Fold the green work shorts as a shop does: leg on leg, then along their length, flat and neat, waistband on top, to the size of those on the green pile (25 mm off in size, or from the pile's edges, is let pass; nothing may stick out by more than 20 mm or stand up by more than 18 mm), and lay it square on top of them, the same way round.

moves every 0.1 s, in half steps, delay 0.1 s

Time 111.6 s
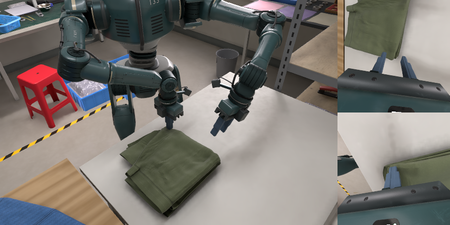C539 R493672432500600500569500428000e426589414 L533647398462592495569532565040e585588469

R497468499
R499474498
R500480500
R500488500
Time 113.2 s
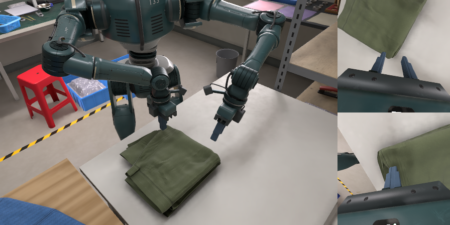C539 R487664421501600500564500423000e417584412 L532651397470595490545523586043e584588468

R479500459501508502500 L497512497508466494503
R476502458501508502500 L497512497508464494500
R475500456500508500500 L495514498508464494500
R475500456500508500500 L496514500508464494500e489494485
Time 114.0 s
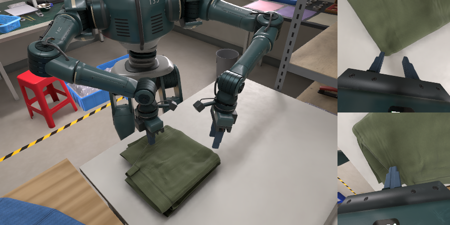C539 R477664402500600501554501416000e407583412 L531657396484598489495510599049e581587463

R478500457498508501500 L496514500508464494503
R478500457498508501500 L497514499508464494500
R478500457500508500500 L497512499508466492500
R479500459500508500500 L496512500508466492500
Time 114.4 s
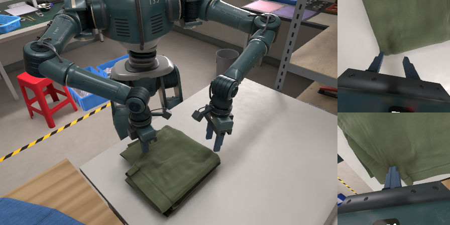C539 R472664393500600500549500413000e404584412 L530660396491599492468504595052e578588460

R480500461500506500500 L496512500507468495500
R480500463500506500500 L496512500507470495500
R482500466498506501500 L496510500507472495503
R483502468498506501500 L497508499507474495500
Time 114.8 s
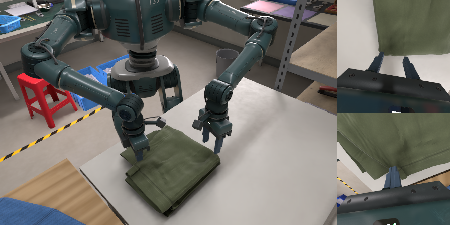C539 R467664385500600501545501410000e402584412 L529662396496600496447502585053e575588457

R484502472500506500500 L497508499505476496500
R487500475 L497508499505478496500
R489500479500504500500 L498506501503482497500
R493500488 L498504501502490499500
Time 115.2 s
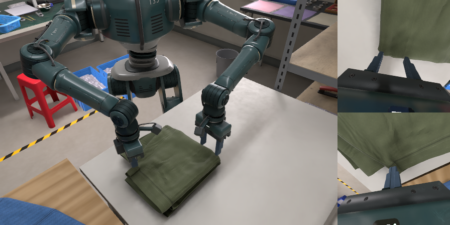C539 R464664379500600500541501409000e401585412 L528664396500600499433500574055e572589454

hold
R500500500
L500500500500500500500
hold
R502504499 L500504500
R503510501499500498500 L500508500
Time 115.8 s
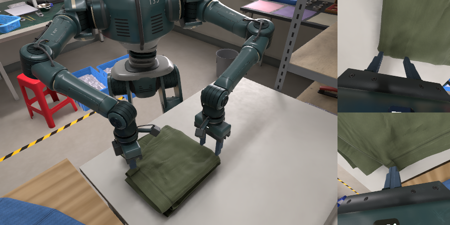C539 R464664378499600500540501409000e401585412 L528664396500600500431500572055e571590454

R503512503 L501510502
R503512503 L501508502
R503510501 L501510502500498500500
R500512500 L500512500
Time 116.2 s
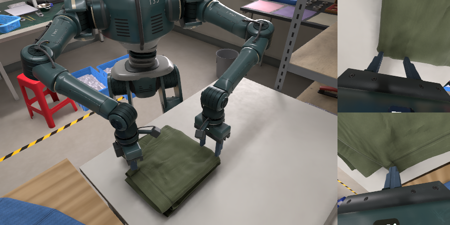C539 R464666378500600500540500409000e401586412 L528666396500600500431500572055e571590454

R498512501 L500512500
R499512503 L500510500
R499510503 L500512500
R498512501 L500512500
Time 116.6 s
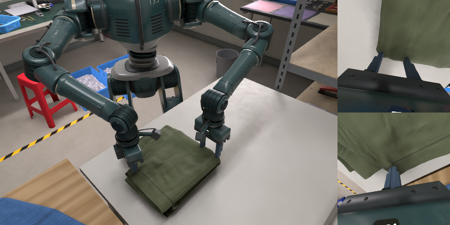C539 R464669379500600500540500409000e402588412 L528668396500600500430500572055e571592454

R498512501 L500512500
R498510501 L500510500
R498508501 L500510500
R498510501 L500510500
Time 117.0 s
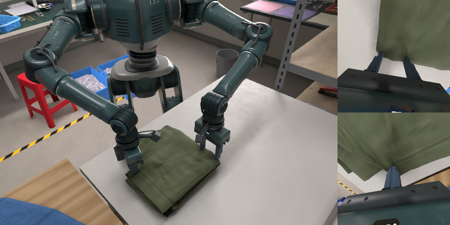C539 R464671379500600500540500409000e402589412 L528671396500600500430500572055e570593454

R500510500 L498510501
R500510500 L500508500
R500508500 L500508500
R500508500 L500510500
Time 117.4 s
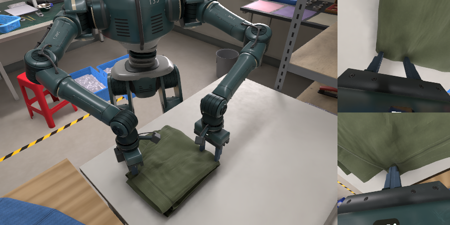C539 R464673379500600500540500409000e402590412 L528673396500600500430500572055e570594453

R501508502 L500510500
R499508503 L500508500
R498506501 L500508500
hold
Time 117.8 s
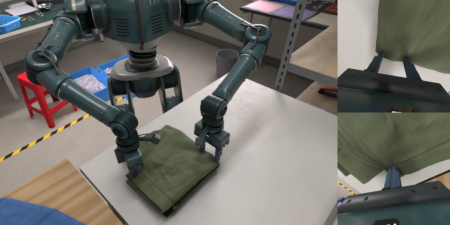C539 R464674379500600500540500409000e402591413 L528674396500600500430500572055e570594453

hold
hold
R500498500 L500500500502502499500e499490498
R500492500 L500494500
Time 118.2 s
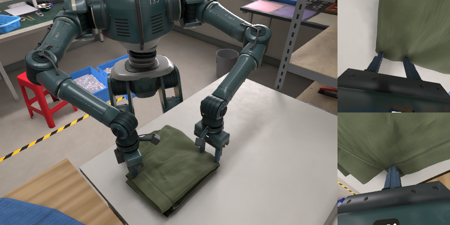C539 R463675379500600500540500409000e402591413 L528674396500600500430500572055e570594453

R499484498 L500486500
R502476499 L500478500
R502470499e498474496 L500472500
R502468499e499474498 L500468500
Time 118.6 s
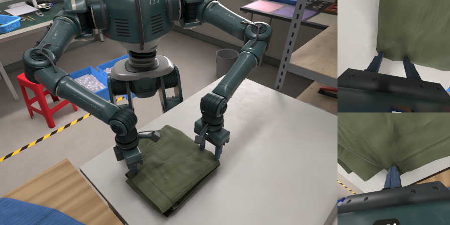C539 R463671379500600500540500408000e401589412 L528670396500600501431500572055e570592453

R507470495499506498500e497486499 L497472503
R511474489498512494500e497488499 L492478508
R515486483499516492500e502496499 L490492513
R518492480500518489500e503504501 L489494511
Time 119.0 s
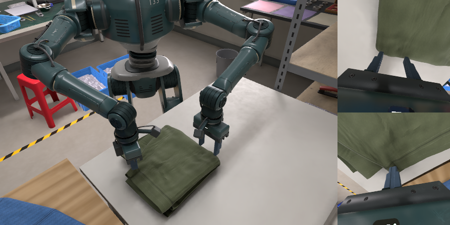C539 R465665378503600499535498406000e401585412 L527665397500600501431500572055e571590453

R520500481500520489500 L486502514
R521500478498522490500 L485502515
R525498477497524488500 L485500517
R524500475498524486500 L485498517
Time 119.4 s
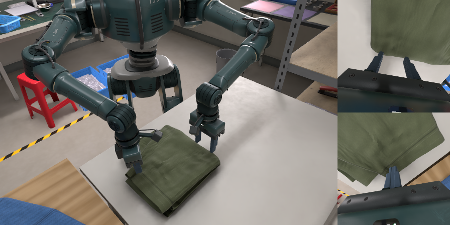C539 R469664373510599497520495402000e402586412 L524665400500600501431500572055e571589454

R526500474498526486500 L483498518
R525498472498526486500 L482500518
R527498471498528486500 L482500520
R527498471498528484500 L482500520
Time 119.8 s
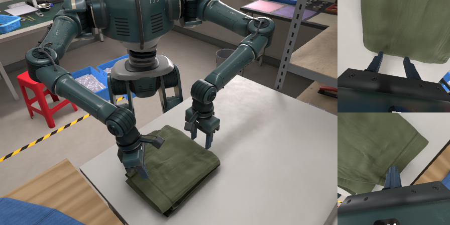C539 R475664367520598493500493400000e404588412 L520665404500600500431500572055e572588454

R527498471498528484500 L482500520
R525498470498528486500 L482500520
R526498470498528486500 L482500518
R527498471498528486500 L482500518
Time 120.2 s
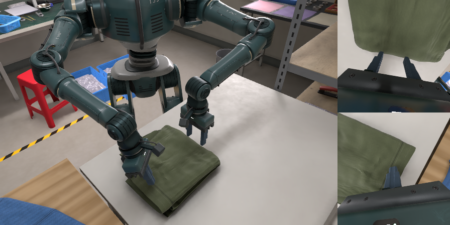C539 R480664361529595487478493403000e407591412 L517665408500600500431500572055e572589454

R525498472498526486500 L482498518
R523498473497526486500 L483498518
R522498474497524486500 L483500518
R520498475499522487500 L485500517
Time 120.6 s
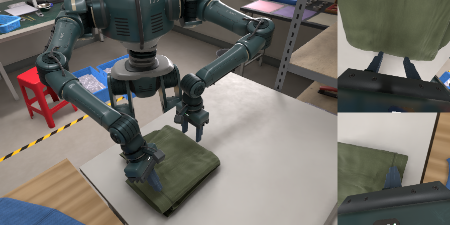C539 R486663355536591479459495409000e410592413 L513665412500600501431500572055e571589454

R519498477500520489500 L486500514
R518500480498520490500 L488500512
R516500481498518490500 L488500512
R513498484499514492500 L489500511
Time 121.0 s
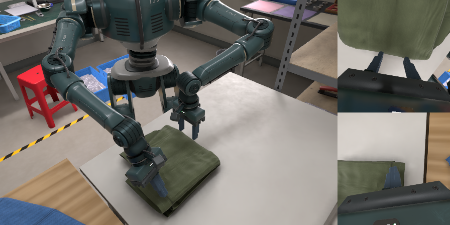C539 R490663350539588473445498416000e413594413 L510665415500600500431500572055e571589453

R508498492
hold
hold
hold
R499502498
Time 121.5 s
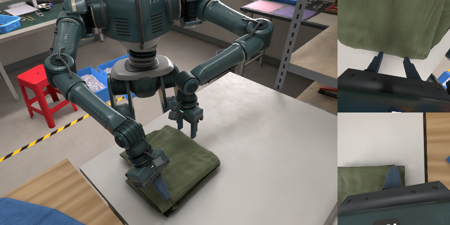C539 R491663349540587471442500419000e415595413 L509665416500600501431500572055e571589453

R497506499500502500500 L500504500
R496510500 L500506500
R496512500 L498508501
R496512500 L498506501498500501500
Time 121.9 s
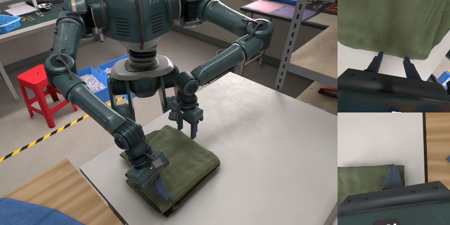C539 R490664349540587470441500419000e415595413 L509666416500600501431500572055e571590453

R496510500 L500508500
R495510498 L502510499
R497510497 L500510500
R498512496 L500510500
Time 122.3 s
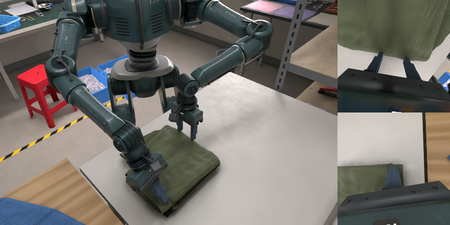C539 R489667348540587470441500419000e415596414 L509668416500600500431500572055e571591453

R497510497 L500510500
R497510499 L500512500
R499510498 L500512500
R500512500 L500512500
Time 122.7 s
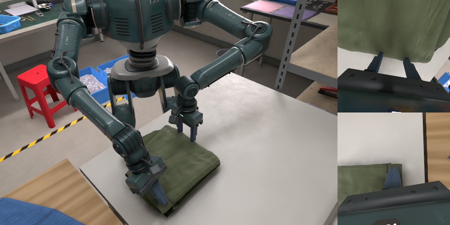C539 R489669348540587470441500419000e415598414 L509670416500600500431500572055e570592453

R500510500 L500510500
R500510500 L500510500
R502510499 L500508500
R500510500 L500508500
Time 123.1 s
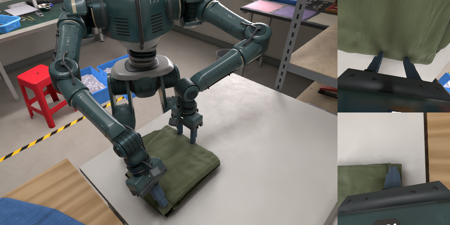C539 R489671348540587470441500419000e416599415 L509672416500600500431500572055e570593453

R500508500 L500508500
R500506500 L500508500
R500506500 L500508500
R500506500 L500508500
